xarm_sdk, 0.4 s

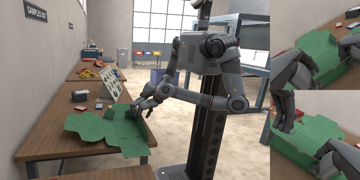R 426 -36 51, 1 26 -97, 100 9 4, 0, tips 17 39 123, 24 52 125, 6 52 123, -13 50 121. L 416 81 110, 3 -21 -98, -100 7 -5, 19, tips 17 -25 123, 25 -61 124, 6 -61 124, -14 -59 121. Base. Camera 696 971 563, -23 -93 -30, -97 23 4
right.set_servo_cartesian([426.5, -35.7, 50.6, 177.9, -15.0, 95.5])
right.set_gripper_position(0)
right.move_thumb(17.0, 38.5, 122.9)
right.move_index(23.9, 52.4, 124.7)
right.move_middle(5.6, 51.8, 123.3)
right.move_ring(-12.8, 50.0, 121.3)
left.set_servo_cartesian([415.5, 81.1, 110.1, -177.3, -12.0, -94.6])
left.set_gripper_position(172)
left.move_thumb(16.7, -25.4, 123.1)
left.move_index(24.8, -61.5, 124.3)
left.move_middle(5.6, -61.3, 124.2)
left.move_ring(-13.6, -58.8, 120.8)
base.move(0.0, 0.0, 0.0)

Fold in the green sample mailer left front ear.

right.set_servo_cartesian([425.5, -37.0, 39.9, 178.6, -14.7, 95.1])
right.move_thumb(20.0, 62.3, 112.6)
right.move_index(23.1, 37.5, 118.1)
right.move_middle(5.6, 47.4, 121.1)
right.move_ring(-11.9, 45.0, 119.2)
left.set_servo_cartesian([363.5, 161.2, 106.8, -173.7, -9.0, -95.2])
left.set_gripper_position(523)
left.move_thumb(16.6, -3.5, 123.6)
left.move_index(27.0, -85.1, 124.7)
left.move_middle(5.6, -82.6, 124.7)
left.move_ring(-15.7, -82.0, 120.9)
